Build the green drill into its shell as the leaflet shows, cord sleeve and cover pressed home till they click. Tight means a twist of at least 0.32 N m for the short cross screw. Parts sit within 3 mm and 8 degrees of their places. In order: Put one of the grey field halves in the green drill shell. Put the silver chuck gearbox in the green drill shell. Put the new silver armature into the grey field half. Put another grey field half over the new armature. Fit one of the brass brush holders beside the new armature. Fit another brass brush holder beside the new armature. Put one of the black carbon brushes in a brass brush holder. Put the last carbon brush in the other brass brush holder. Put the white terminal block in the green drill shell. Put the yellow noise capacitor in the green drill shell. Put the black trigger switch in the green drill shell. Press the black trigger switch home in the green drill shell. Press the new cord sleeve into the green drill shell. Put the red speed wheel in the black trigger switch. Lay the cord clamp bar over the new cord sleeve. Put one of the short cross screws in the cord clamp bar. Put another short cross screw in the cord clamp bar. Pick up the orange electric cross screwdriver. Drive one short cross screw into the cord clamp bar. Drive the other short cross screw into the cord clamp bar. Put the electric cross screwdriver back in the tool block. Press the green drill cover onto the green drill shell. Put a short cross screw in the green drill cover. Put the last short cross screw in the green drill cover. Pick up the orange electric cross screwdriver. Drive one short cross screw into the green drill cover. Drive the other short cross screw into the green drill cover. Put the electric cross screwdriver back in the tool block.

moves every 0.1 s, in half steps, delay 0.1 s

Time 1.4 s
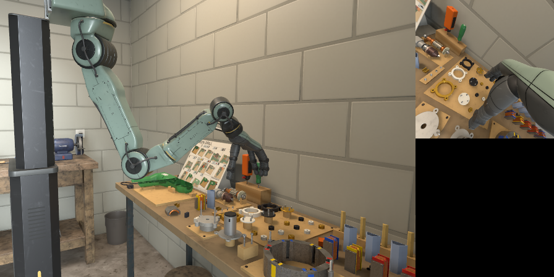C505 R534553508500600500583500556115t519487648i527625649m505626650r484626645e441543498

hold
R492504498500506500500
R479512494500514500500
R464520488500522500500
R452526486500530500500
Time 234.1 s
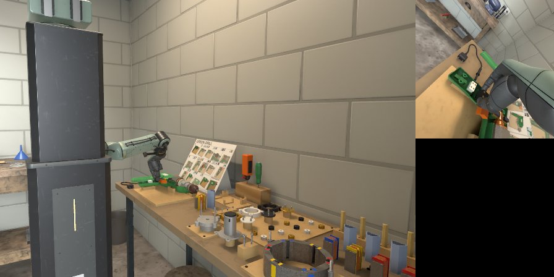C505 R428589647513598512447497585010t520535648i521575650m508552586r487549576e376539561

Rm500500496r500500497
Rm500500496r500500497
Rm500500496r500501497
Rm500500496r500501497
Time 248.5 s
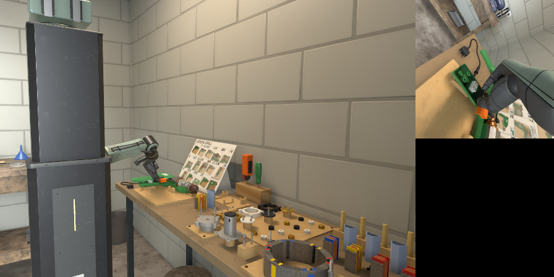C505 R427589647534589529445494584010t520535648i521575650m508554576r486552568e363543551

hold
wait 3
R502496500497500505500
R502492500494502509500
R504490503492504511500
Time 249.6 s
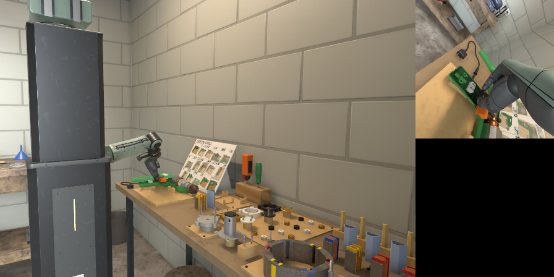C505 R427588647527594522447495585010t520535648i521575650m508554576r486552568e367542554

R500508500
hold
R504502501
R505502503
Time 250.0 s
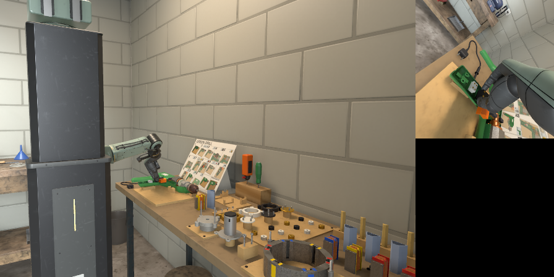C505 R427590647527594522447495585010t520535648i521575650m508554576r486552568e367542554

hold
R504506503505500495500
R500508500509500488500
R498508500509502486500
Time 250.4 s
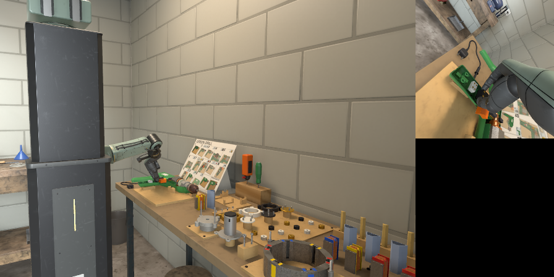C505 R427590647528593524447494584010t520535648i521575650m508554576r486552568e367542554

R498510500509502488500
R498510500504500491500
hold
R500508500500500500500
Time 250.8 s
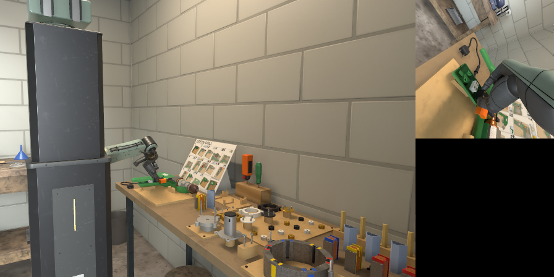C505 R427590647537588529447494584010t520535648i521575650m508554576r486552568e362543550

hold
hold
R500504500
R500500500
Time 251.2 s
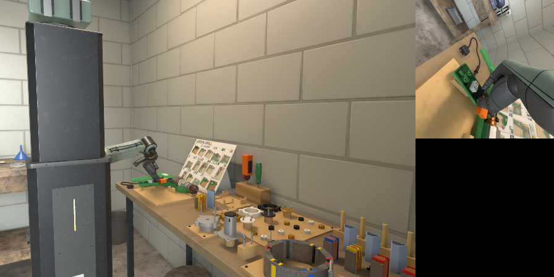C505 R427590647537588529447494584010t520535648i521575650m508554576r486552568e362543550

R500498500
R500496500
R500494500
R500496500
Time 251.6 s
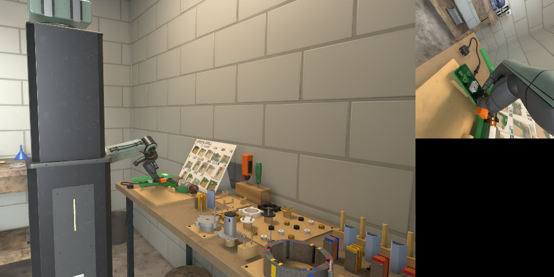C505 R427590647536589529447494584010t520535648i521575650m508554576r486552568e362543550

hold
hold
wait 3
R500502500498498502500
R500506500495496503500
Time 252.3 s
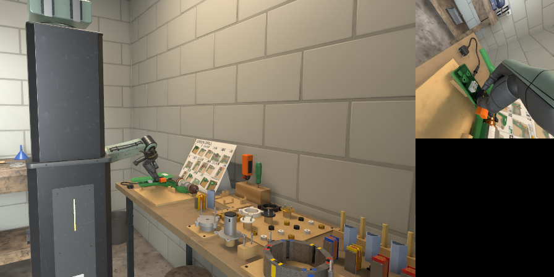C505 R426589647536589529447494584010t520535648i521575650m508554576r486552568e362543550

R500508502
R500510502
R498510500
hold
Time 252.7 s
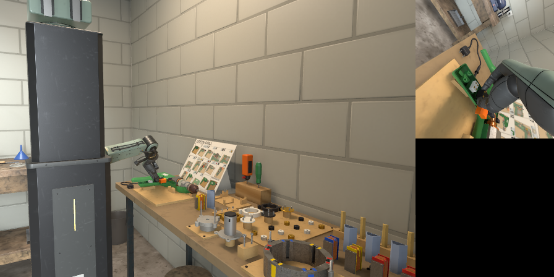C505 R427590647535589528445495584010t520535648i521575650m508554576r486552568e363543551

hold
R498506500
R498502500
R500498500
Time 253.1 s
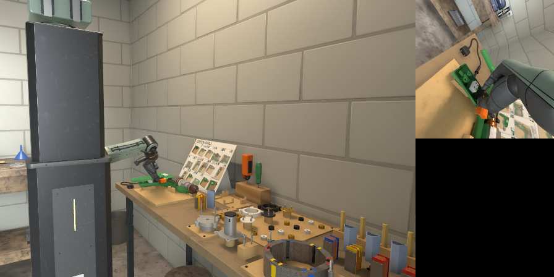C505 R426590647535589528445495584010t520535648i521575650m508554576r486552568e363543551

R500496500
R500496500
hold
hold
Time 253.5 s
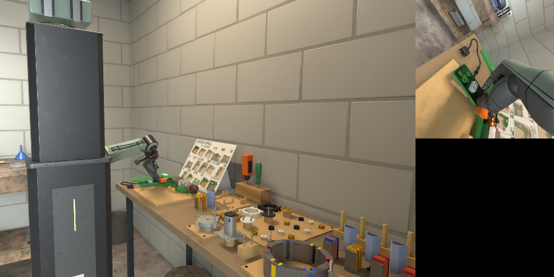C505 R426589647535590528445495584010t520535648i521575650m508554576r486552568e363543551

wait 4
R500496500497502505500
R502492500494504509500
R504490501494504511500
R504494501494502511500
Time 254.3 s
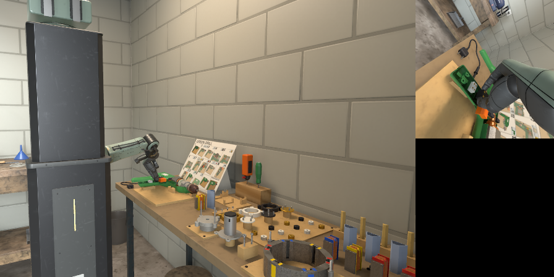C505 R426588647532591525447495585010t520535648i521575650m508554576r486552568e364542552

R504500501496502507500
R500508500
R498508500
R500508500
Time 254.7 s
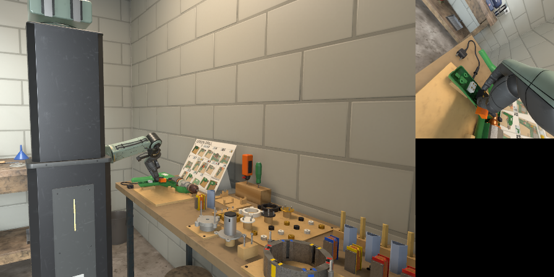C505 R427589647527594522448495586010t520535648i521575650m508554576r486552568e367542554

hold
R502502500
R504500503
R504500503
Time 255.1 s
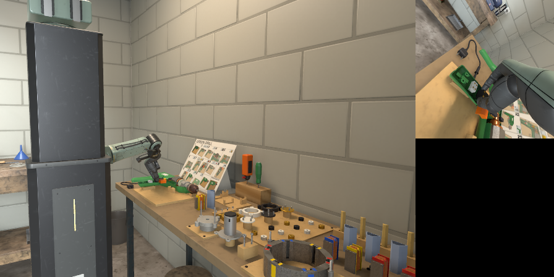C505 R427590647527594522448495585010t520535648i521575650m508554576r486552568e367542554

R500502500503500495500
R498506500507500487500
R496508497509500486500
R495510497509500488500
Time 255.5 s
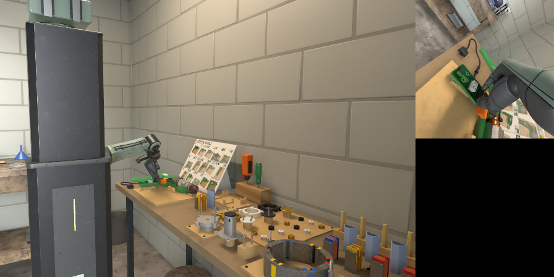C505 R427590647531592524448495585010t520535648i521575650m508554576r486552568e365542552

R496510497506500491500
hold
hold
Rt504519495i502483495
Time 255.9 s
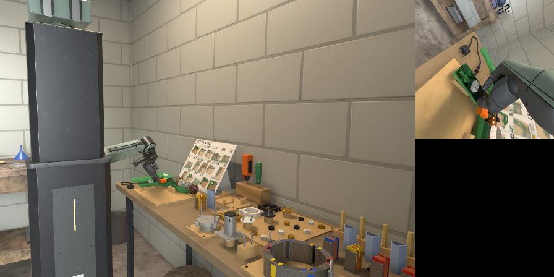C505 R426590646538588528448495585010t518536648i521575650m508554576r486552568e361543549

hold
hold
R500502500
R500498500
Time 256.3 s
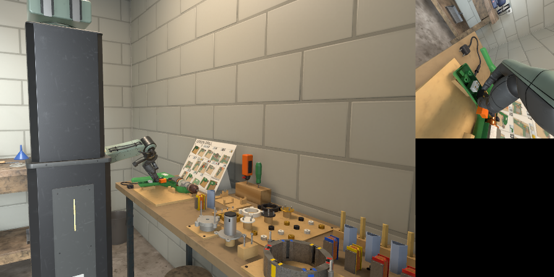C505 R427590646538588528448495585010t518536648i521576650m508554576r486552568e361543549

R500496500
R500492500
hold
hold
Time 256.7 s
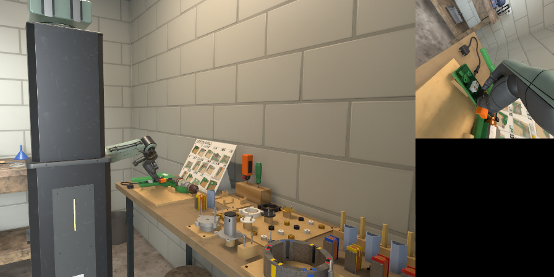C505 R426590646537588528448495585010t520536648i521576650m508554576r486552568e361543549

hold
hold
hold
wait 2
R502496500493498505500
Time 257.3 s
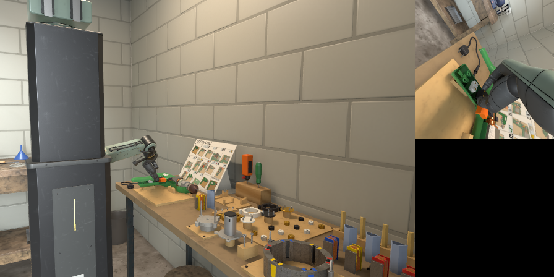C505 R427589646537588528448495585010t520536648i521576650m508554576r486552568e361543549

R504494503484496509500
R505492505481496510500
R503494505482496508500
R502500502489498506500
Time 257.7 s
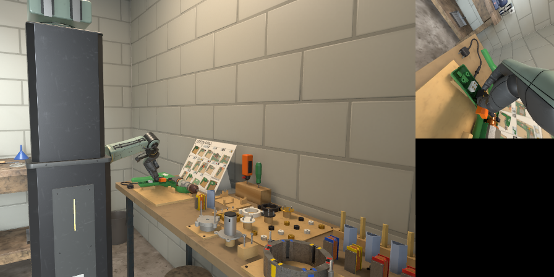C505 R427588647532592521446500584010t520536648i521576650m508554576r486552568e366542554

R500504500
R498506500
R498506500
R500504502
